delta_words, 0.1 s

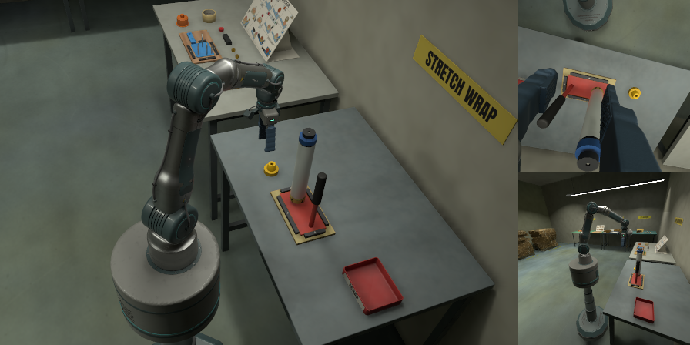R 84 1110 1247, 0 100 0, -30 0 95, 60. Base. Camera 1551, 4 72 69, 100 -6 0

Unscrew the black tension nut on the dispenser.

R right 36 up 2 away 11 tipaway 1 cw 24 tipright 1 B500500500
